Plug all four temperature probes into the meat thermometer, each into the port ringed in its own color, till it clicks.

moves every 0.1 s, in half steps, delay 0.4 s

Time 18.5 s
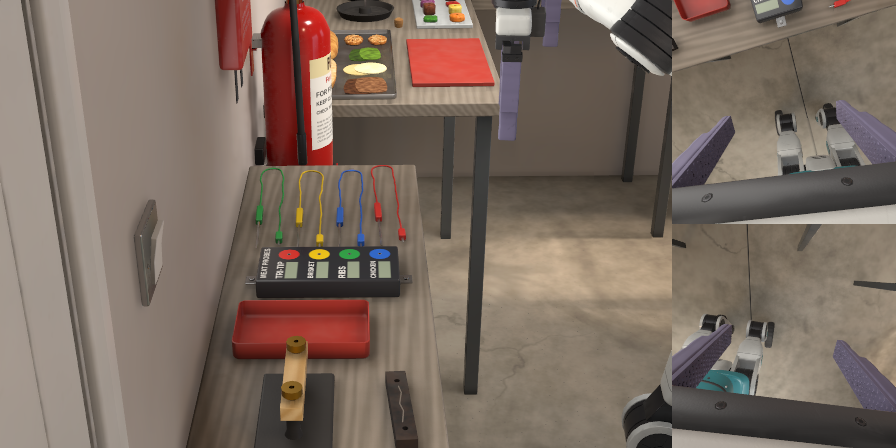C527 R591636701500600500514500599128e653582741 L561642616500600500514500599128e591588548

hold
B503500505
B511500517
B522501533
R494502498 B531501547
R494502496 L496502496 B538502558
B542502565
L500500498 B544503567
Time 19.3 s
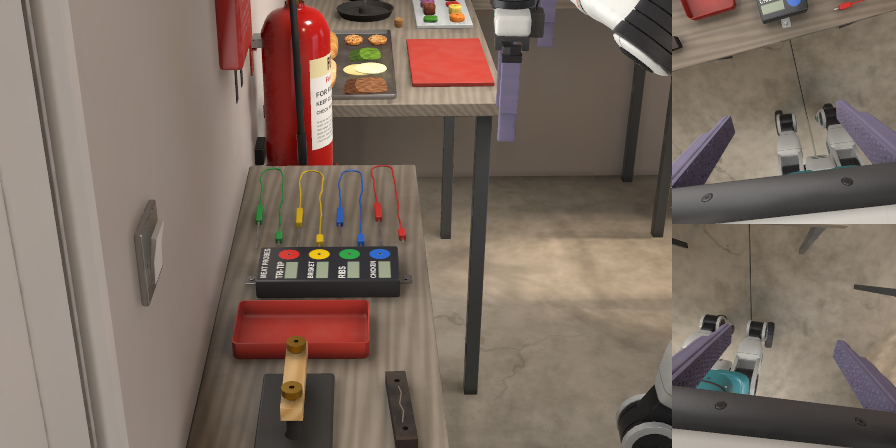C527 R586635699500600500510500599128e649582740 L559642612500600500510500599128e591588547

B543503565
B538502558
B531501548
B522501534
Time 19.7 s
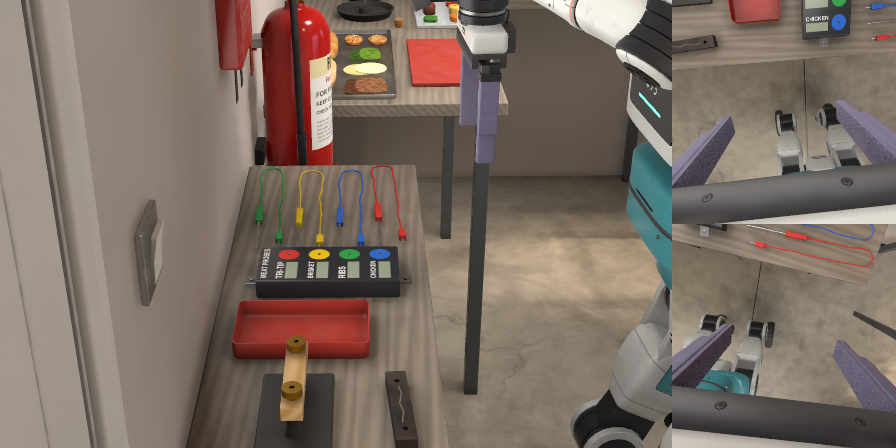C527 R556636683500600500492500600128e614582736 L545642593500600500492500600128e590588535

B511501518
hold
R504498504 L502498504
hold
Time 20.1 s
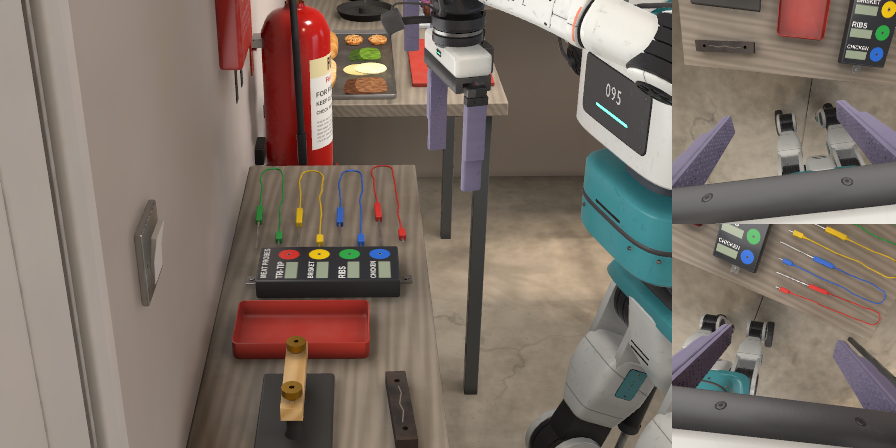C527 R532636663500600500476500597128e578582725 L536643573500600500476500597128e590588523

hold
hold
hold
hold
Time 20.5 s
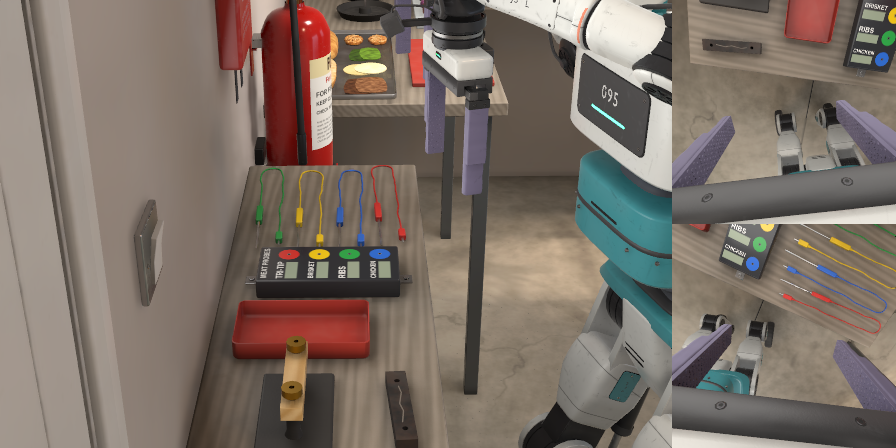C527 R530635661500600500474500597128e572582722 L536642571500600500474500597128e591588521

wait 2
R500500502500502500500
R494502506496508500500
R485504517492518501500
R476506530488532501500
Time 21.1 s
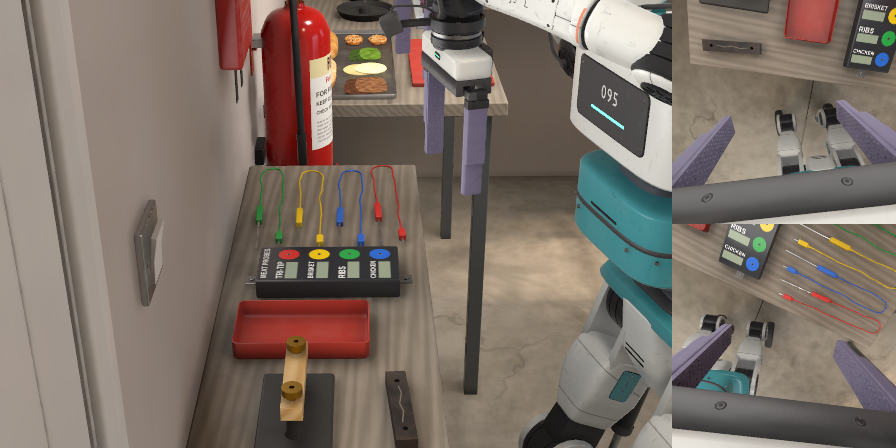C527 R530636661500600500474500597128e572582722 L536642571500600500474500597128e591588521

R471512542482546501500e523528544
R466520551476556500500e528540554
R462528555472564496500e527554560
R460538557467570492500e527566560
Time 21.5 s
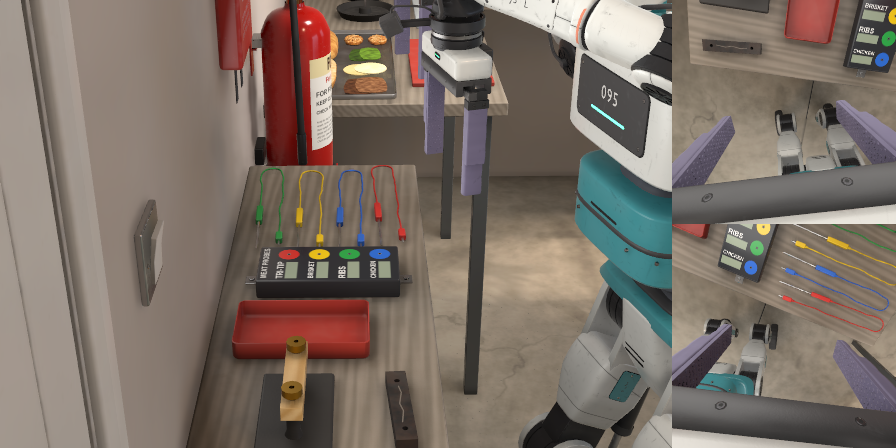C527 R528636663500600497481503598128e573583724 L536642571500600500474500597128e591588521

R460552553465572487500e525578558
R463564543462572481500e518588553
R464574529462570475500e514596547
R469582510462566471500e505602536
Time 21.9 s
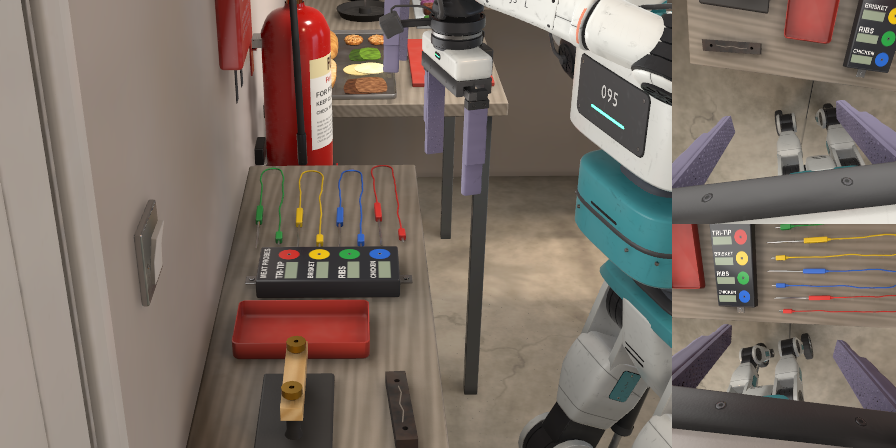C527 R521640674496598480522520595128e578592736 L536642571500600500474500597128e591588521

R473586490461558467500e498602524
R478586470463550465500
R482580455469544464500e486596505
R490570443473534466500e480588496
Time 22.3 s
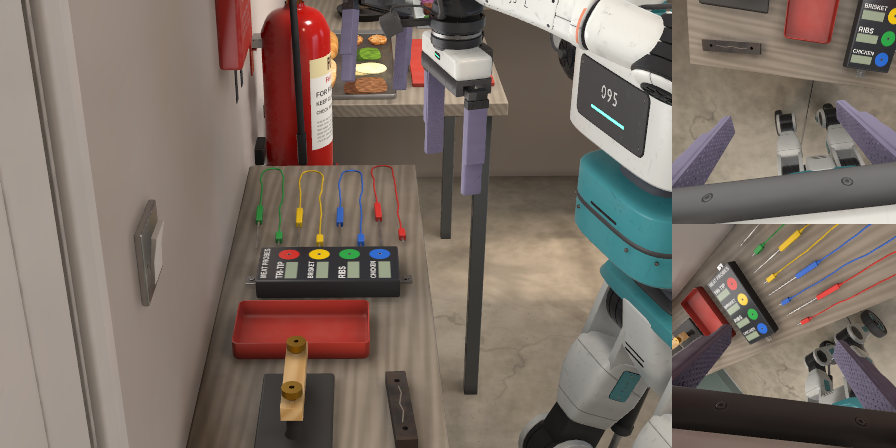C527 R513654683492589455571536560128e582612748 L536642571500600500474500597128e591588521

R493560438475526468500e479572490
R495546440480520473500e481556487
R498536450486514479500e483544487
R501524462491510485500
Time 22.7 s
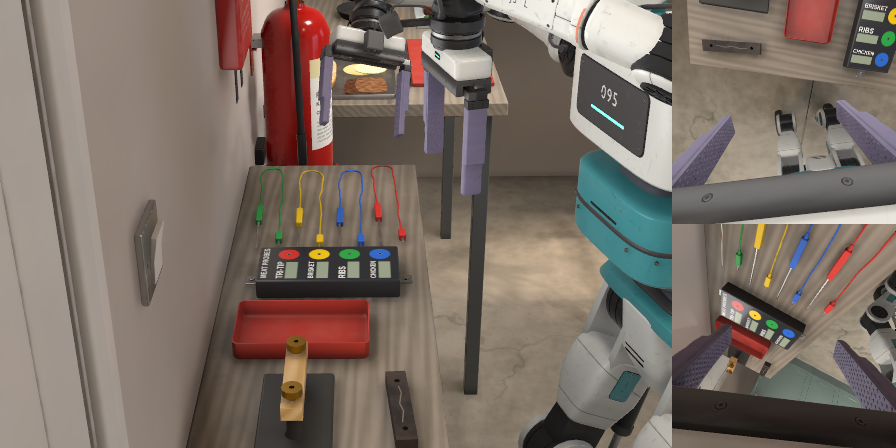C527 R508673677492576435596524517128e580635751 L536642571500600500474500597128e591588521

R500512478495506490500
hold
R500500500
hold
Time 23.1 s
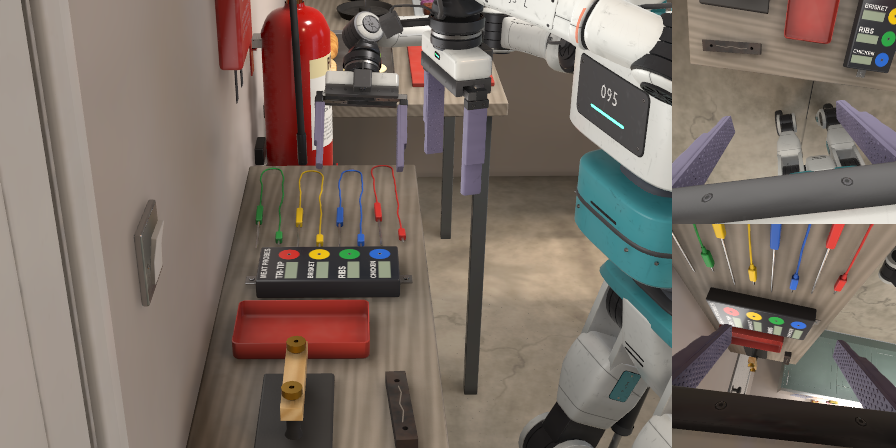C527 R507684665496566425600504499128e576649749 L536642571500600500474500597128e591588521

hold
R500480500500500500460 L512500477
R500470500500500500460 L524500450
R502508500500500502460 L536500427
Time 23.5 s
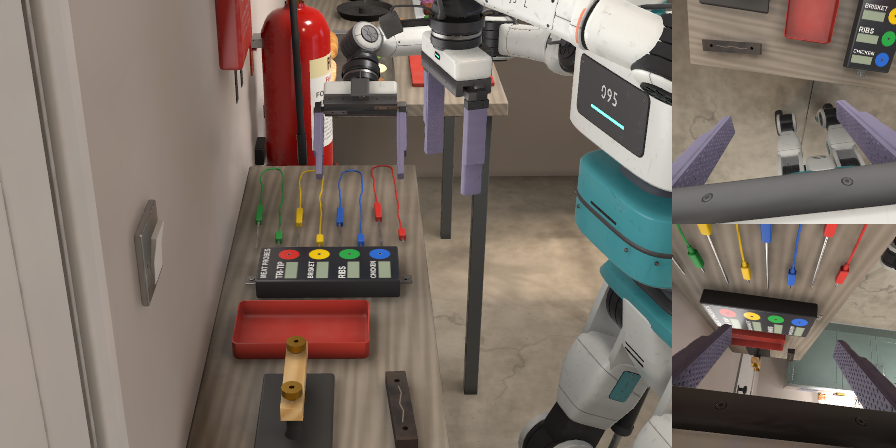C527 R507685662497564424600500496128e575651748 L536642571500600500474500597128e591588521

R502560500 L542500417e556516440
R500582500 L544500414e562518443
R498582500500500500460 L542500415e558522447
R500568500500500500460 L536500425e549522458
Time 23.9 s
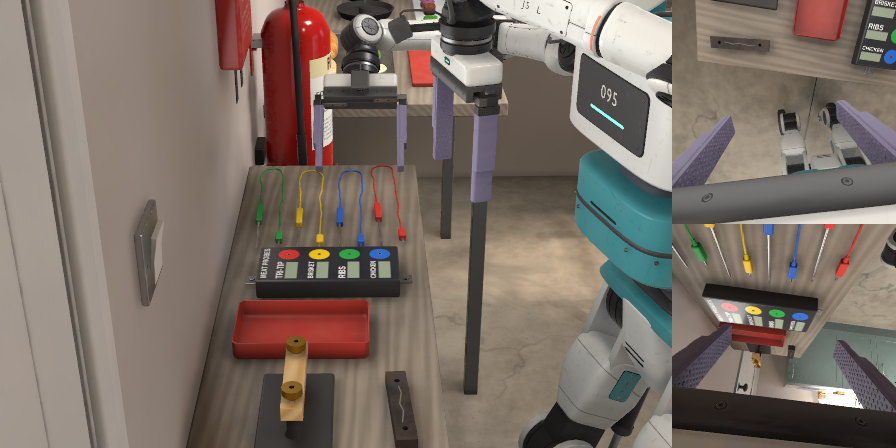C527 R507682662497564423600500496128e575650748 L539642563500600500474500597128e594589516

R500552502502500500460 L530500442
R500528502502500500478 L518500469
R500508500
hold
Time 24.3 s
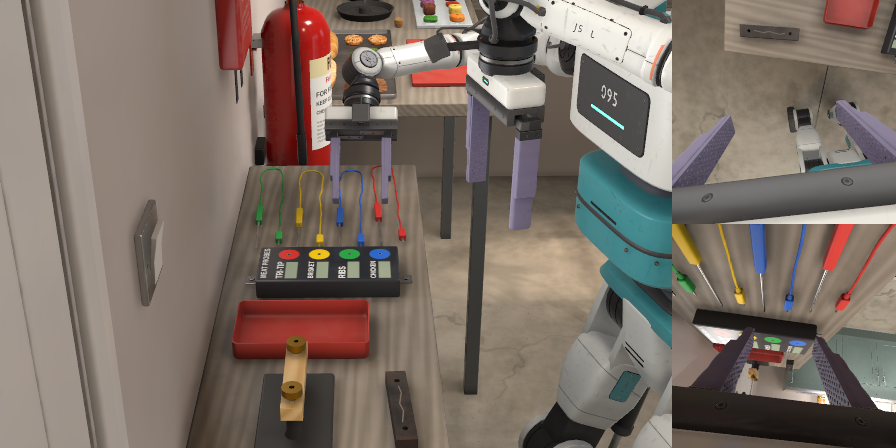C527 R507699662497564423600500496063e576654747 L549642545499600501474499597128e607594503

R500500500
R500502498
R499512488500498500500
R500524478500496500500
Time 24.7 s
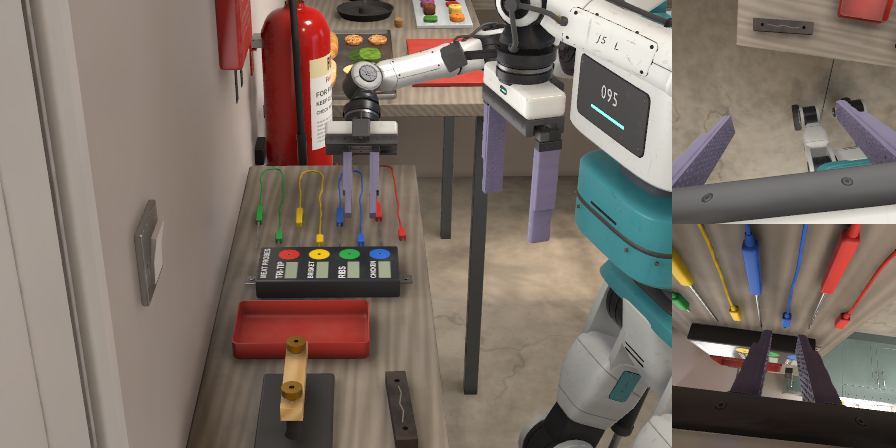C527 R507704662497564424600500496031e576657747 L552642539500600500474500597128e612597499

R500528476
R499526482500498500500
R499522490
R500518494
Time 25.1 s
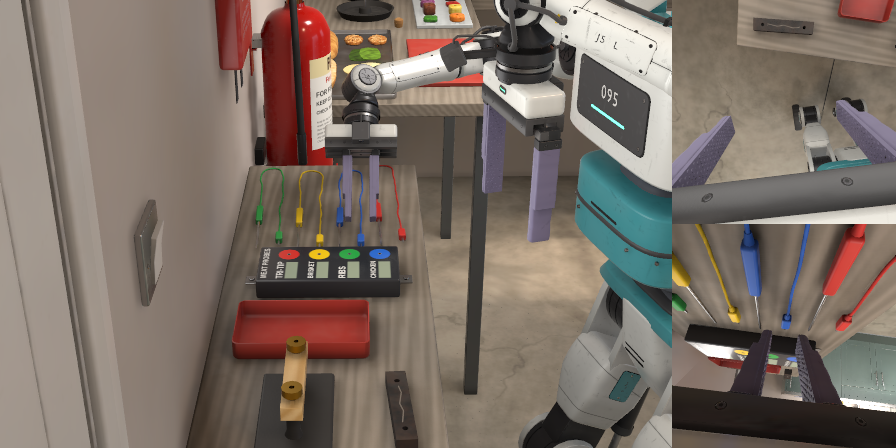C527 R507706660498564424600500497031e576658746 L552642539500600500474500597128e612597499

hold
hold
R500500500
R500500500500500500469
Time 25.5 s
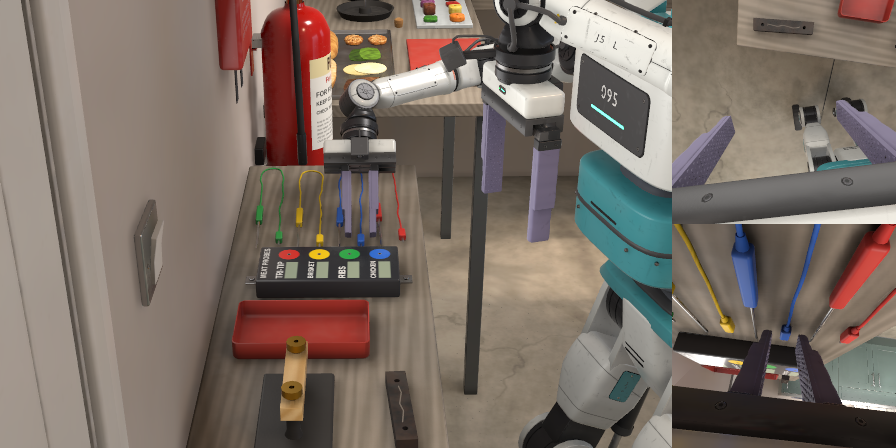C527 R507711656499564424600500499031e574663743 L552642539500600500474500597128e612597499

R500502500
hold
hold
hold
hold
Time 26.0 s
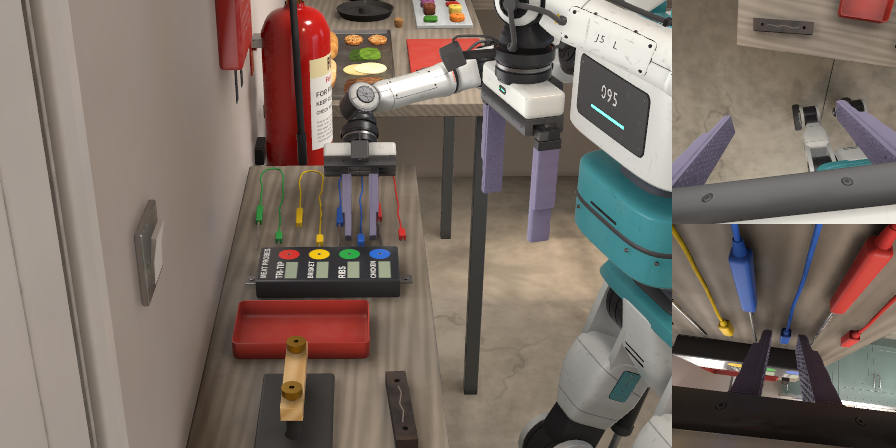C527 R507712656499564424600500499031e574664743 L552642539500600500474500597128e612597499

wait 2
R500492500508498501500
R500484498518496503500
R502476496526496504500
R502472496535494505500
R502468494537492505500
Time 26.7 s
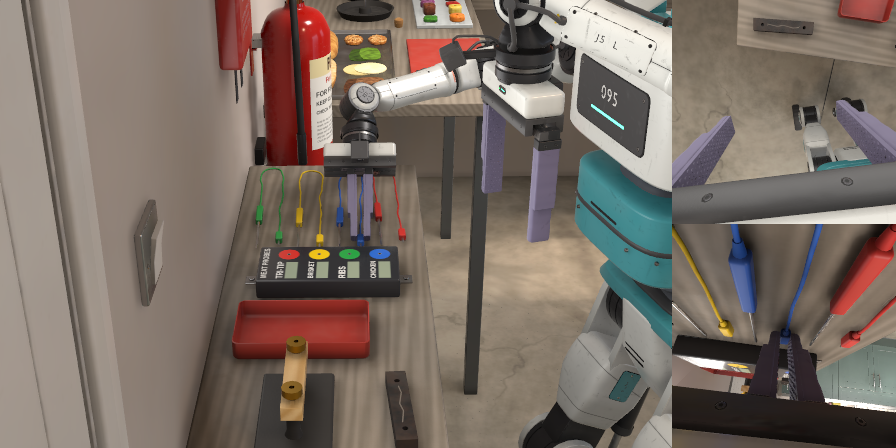C527 R507712656499564423600500499011e574664743 L552642539500600500474500597128e612597499

R501466492537494505500
R503466488537494505500
R505464486537494507500
R505464482537494507500
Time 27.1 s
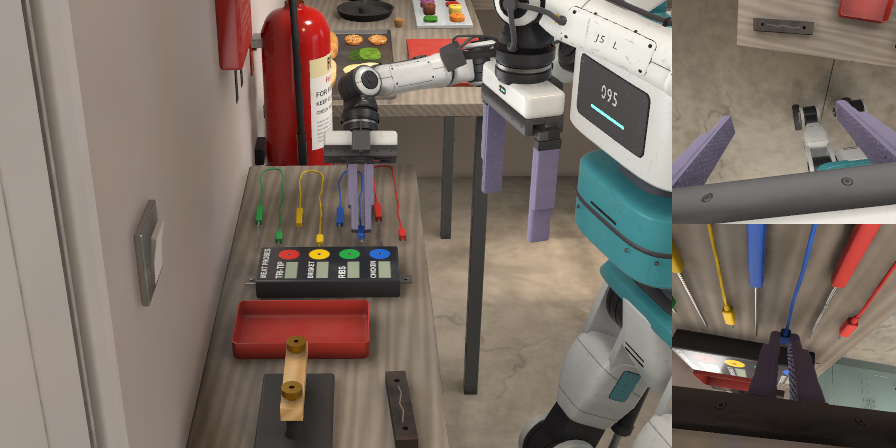C527 R507708656499578437600503503011e569661741 L552642539500600500474500597128e612597499

R506466477537494505500
R508468471537492505500e433472433
R510470469537492505500e435452433
R511476467537494505500e440444430
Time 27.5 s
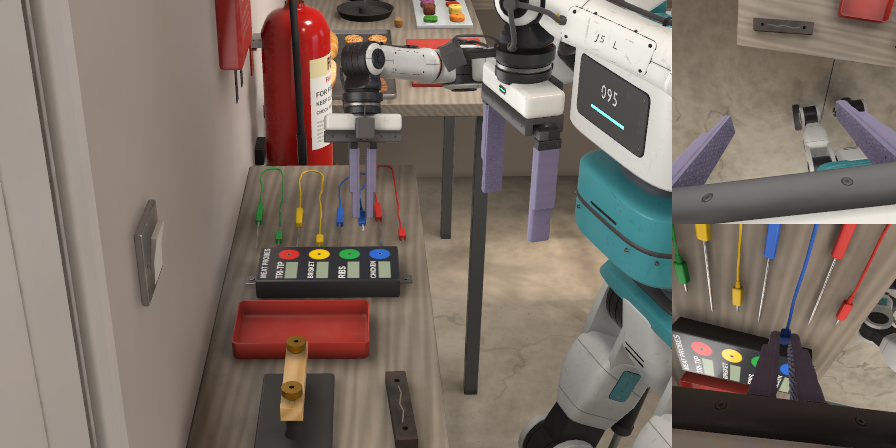C527 R508700653498592462599506509011e556661733 L552642539500600500474500597128e612596499

R513480463535494505500e446440422
R513486461535494507500e453440415
R513496461537494507500e461444409
R511504463535492505500e471450410
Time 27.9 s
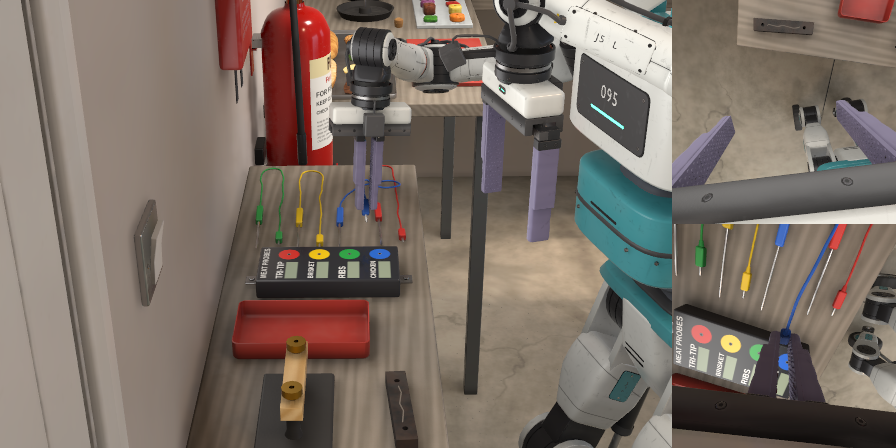C527 R509693647495599489598507516011e542655718 L552642539500600500474500597128e612596499

R511512465535492505500e477452410
R510518471537494505500e487460407
R508522477537494505500e495464408
R505522484535494505500e501466414 Le500496500
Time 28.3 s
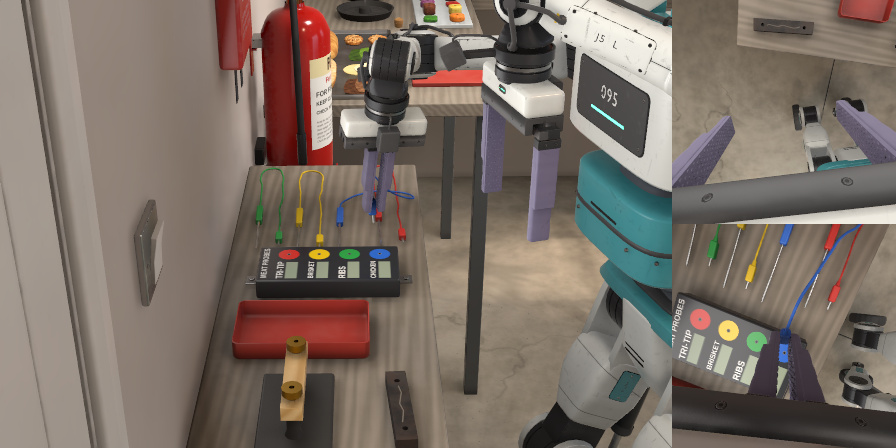C527 R512690639489598517597507522011e531642699 L552642539500600500474500597128e612596499

R503522490533494506500e506476417
R501520492526494504500e507488437 L500500500
R502516496518496505500e507498457
R500508500e504494476
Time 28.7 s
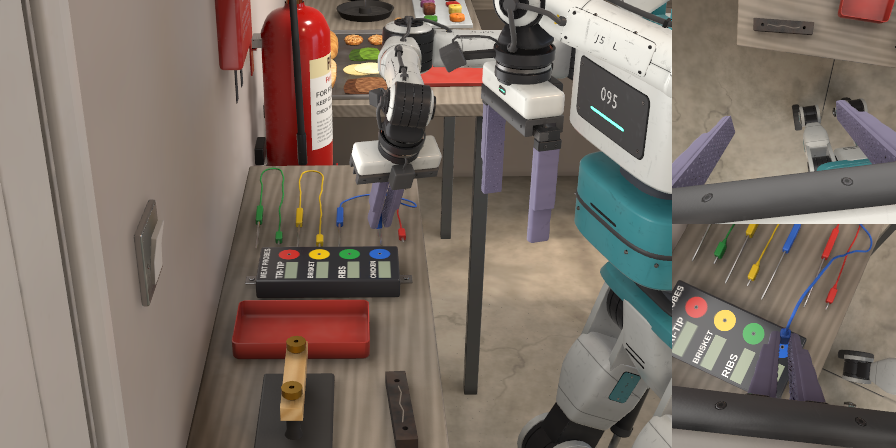C527 R514694632484589543596503529011e528633678 L552643539500600500474500597128e612597500

R500502500502500500500e502496494
hold
hold
R502508500
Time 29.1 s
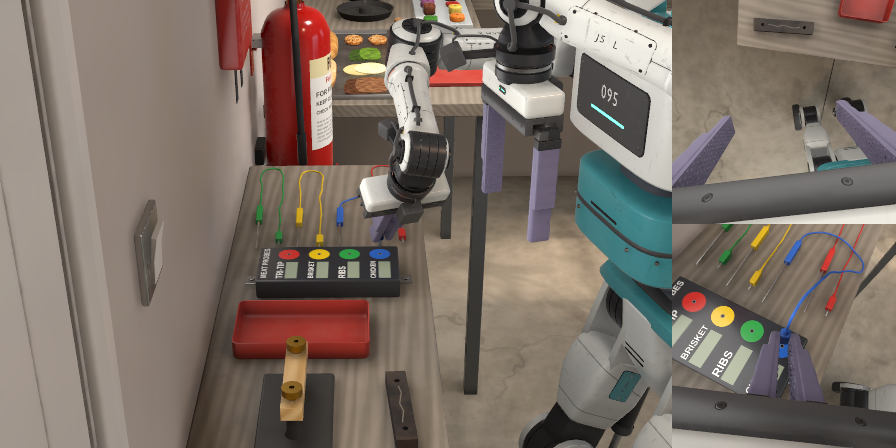C527 R515698631479577560595500532011e529630664 L552642539500600500474500597128e612596499

R502516500e502496494
R500518500e502494496
R500514498e502494496
R500516500e502496494
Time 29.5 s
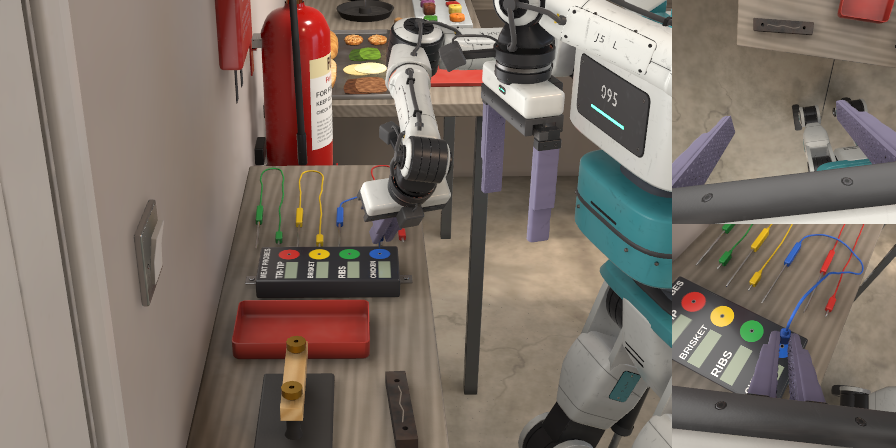C527 R515698631479577561595500532011e529629663 L552642539500600500474500597128e612596499

R500522500e502496494
R500530500e503494488
R500536500e503494492
R500536502e502496498
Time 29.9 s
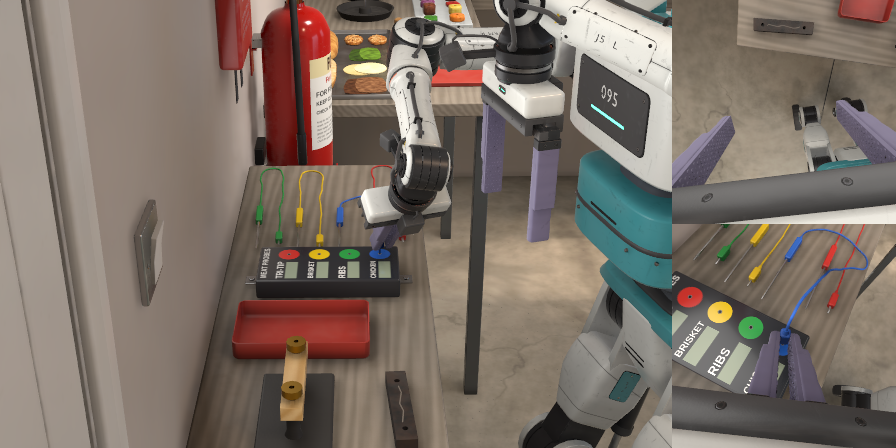C527 R515701631479576561595500532011e530629662 L552642539500600500474500597128e612596499

R500526502e502488500
R500516502e502482502
R500506502e504474502
R500500502
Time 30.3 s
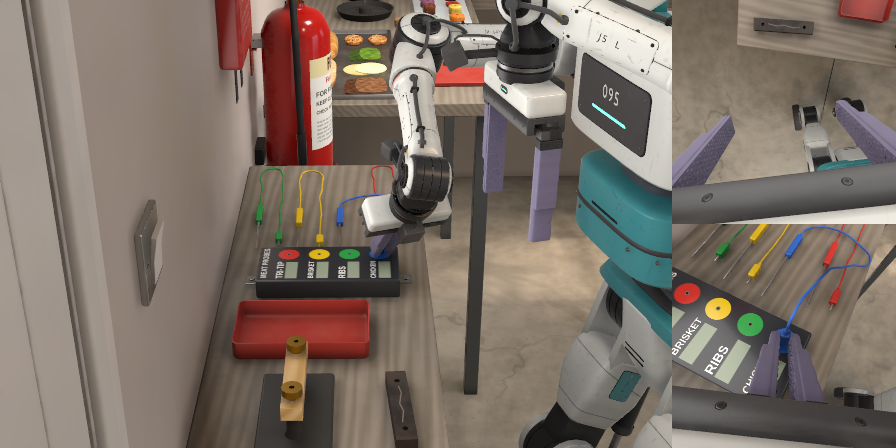C527 R515704631478575563595501532011e531626658 L552642539500600500474500597128e612596499

R500498500
hold
hold
hold
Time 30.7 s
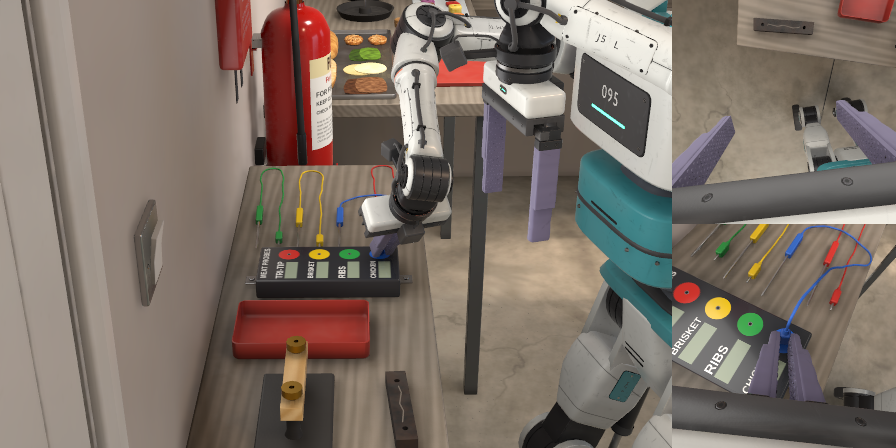C527 R515704631479576562595500532011e532621657 L552642539500600500474500597128e612596499

R502498500500500500520
hold
hold
hold
R500500500
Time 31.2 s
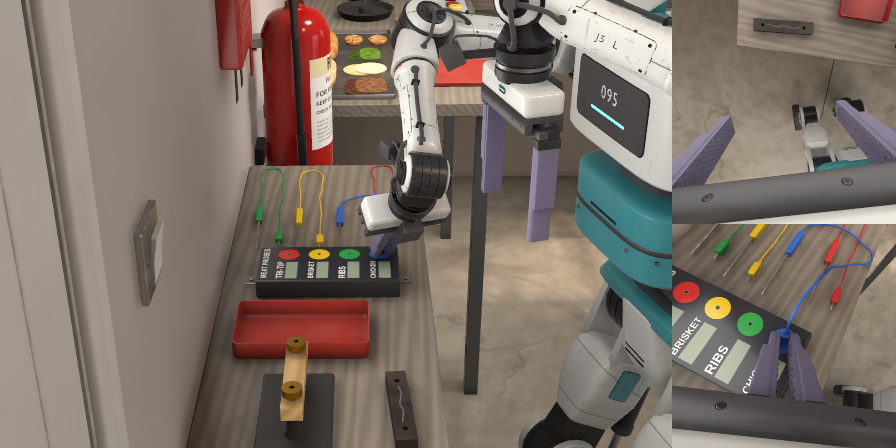C527 R515704631479577561595500532011e532620658 L552642539500600500474500597128e612596499

hold
R500498500498500500500
R500488500492500499500
R500478498484502497500
R498468500473504494500
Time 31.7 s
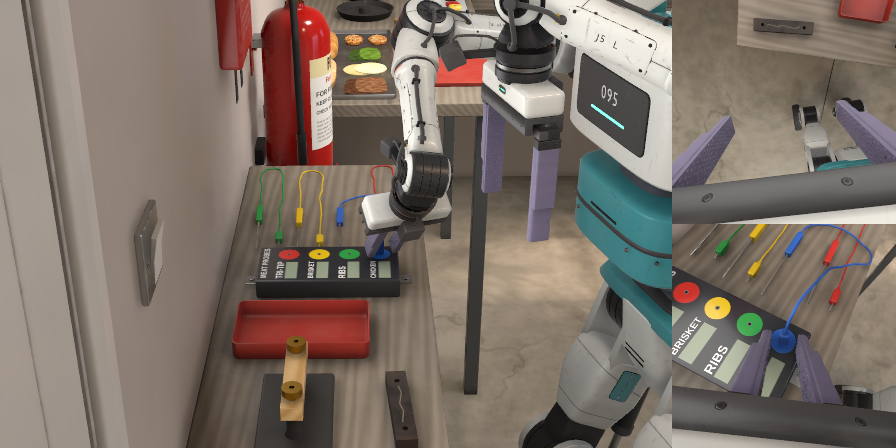C527 R515704631479577561595500532031e532620658 L552642539500600500474500597128e612596499

R496462502465506493500
R493458509463506493500
R489456513463506493500
R481458519463508493500
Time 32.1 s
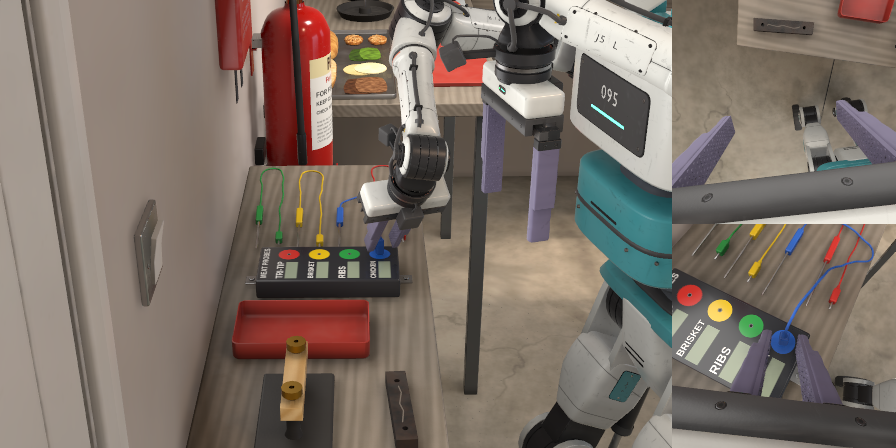C527 R515700630481582554595502531031e531618662 L552642539500600500474500597128e612596499

R474460528463508495500
R471466536465506495500e526502606
R465474541465506493500e530514602
R461484545463506493500e534526598
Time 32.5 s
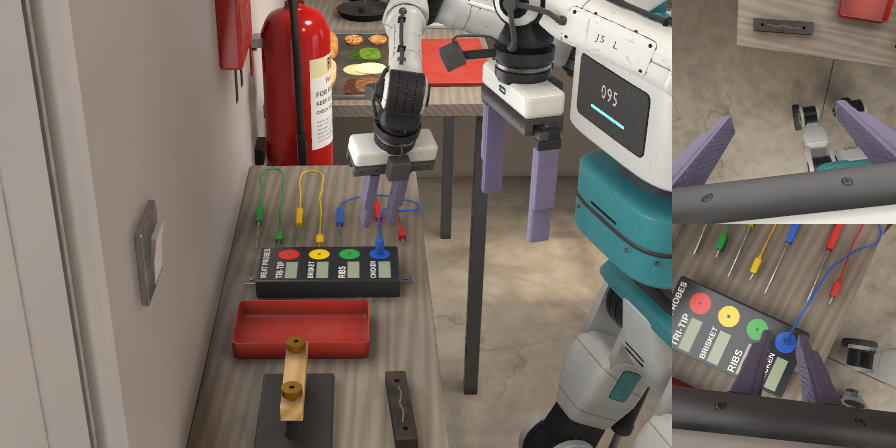C527 R513691632487595529596505526031e531613683 L552642539500600500474500597128e612596499

R460494549463506493500
R460504549463506495500
R460512547463506495500
R463522545465506493500
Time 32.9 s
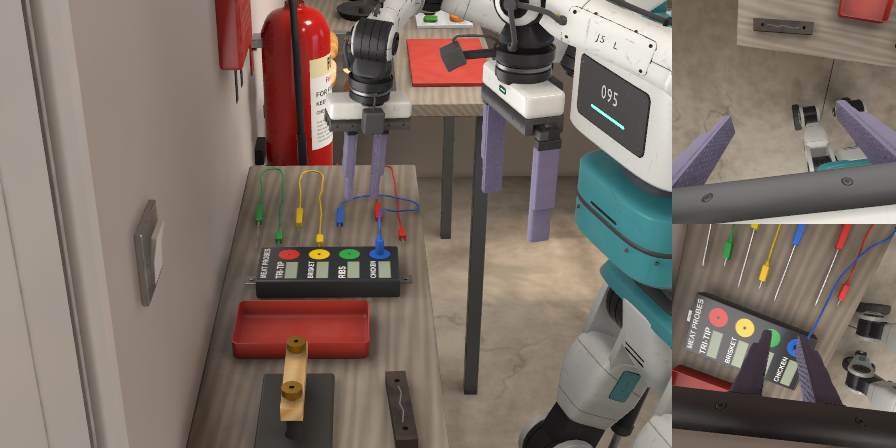C527 R506684641493600502598507519031e537614707 L552642539500600500474500597128e612596499

R467530541465506493500
R471536536463506493500
R476540532463506495500
R482544523463506495500
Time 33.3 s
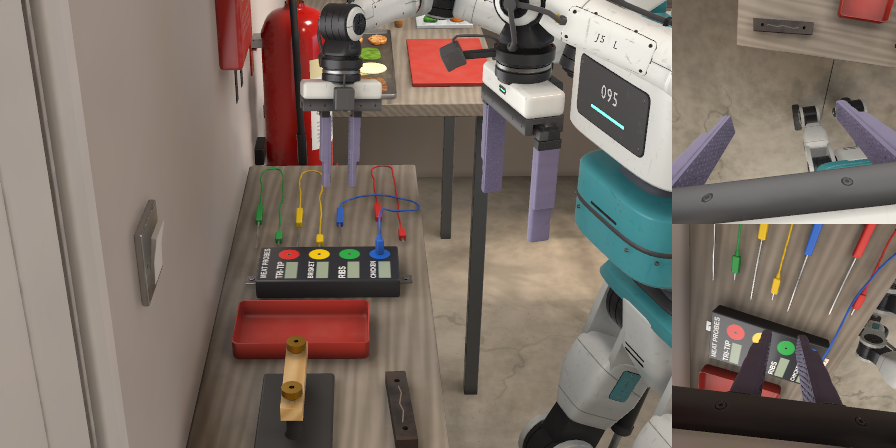C527 R497685652497597474599507513031e546622725 L552642539500600500474500597128e612596499

R487542517463506495500
R491540513463506495500
R495538508465506495500
R496532504474506496500
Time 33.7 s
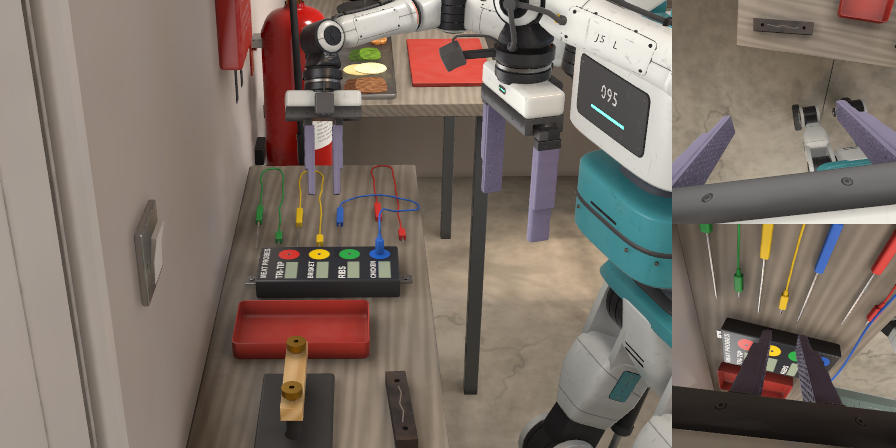C527 R491693659500586448600504507031e553632735 L552642539500600500474500597128e612596499

R498524502482504497500
R500512500490502499500
hold
hold
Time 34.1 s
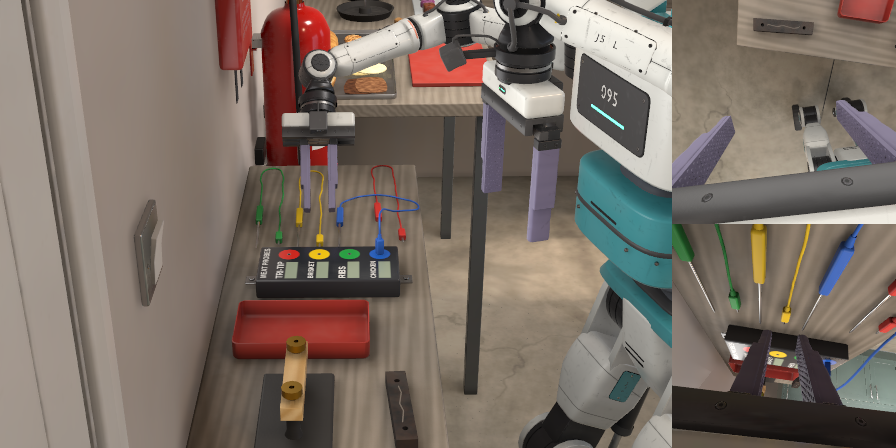C527 R489702662501569428600501502031e557640738 L552642539500600500474500597128e612596499

R501512488
R500524476
R500528474500498500500e485502487
R501528482
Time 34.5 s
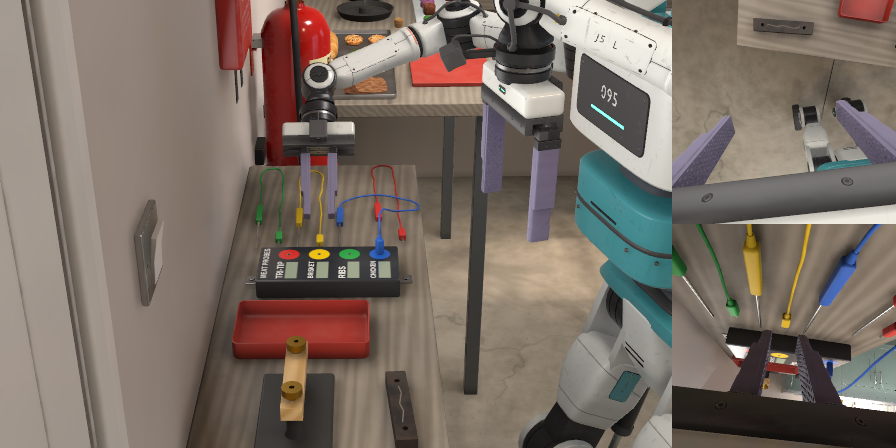C527 R489704662500564423600500500031e557642738 L552642539500600500474500597128e612596499

R499522490
R502518496
R500508496
hold
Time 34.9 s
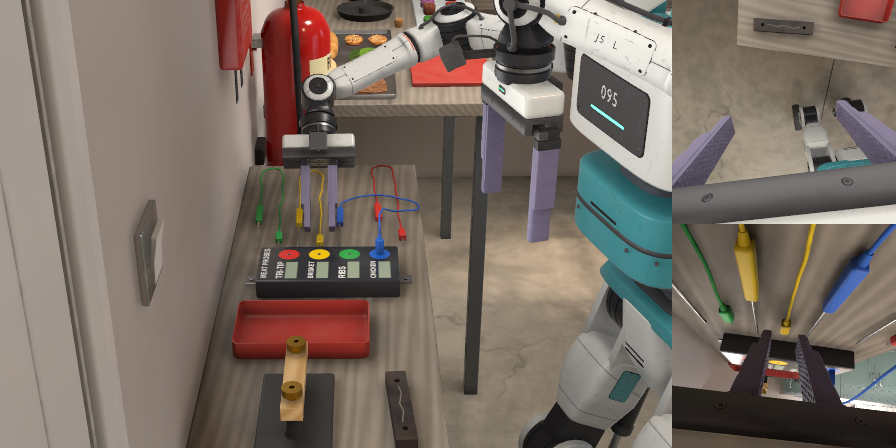C527 R489709657501564423600500501031e555643737 L552642539500600500474500597128e612596499

R500500500
R500500500500500500469
hold
R500502500
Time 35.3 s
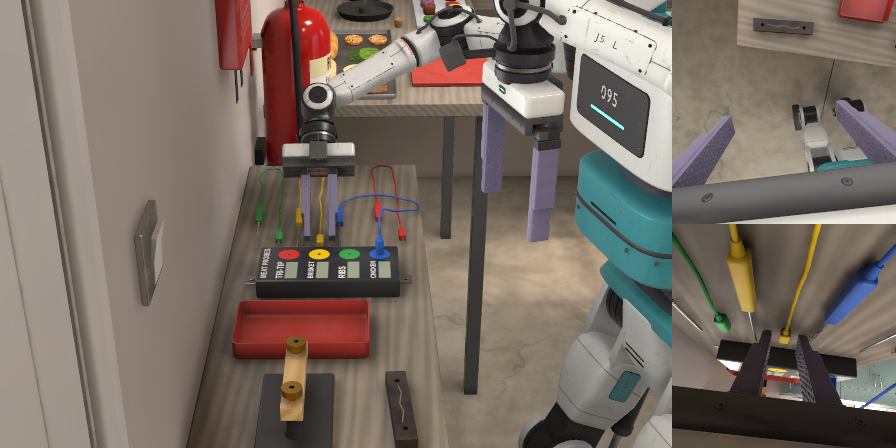C527 R489712656501564423600500501031e554644735 L552642539500600500474500597128e612596499

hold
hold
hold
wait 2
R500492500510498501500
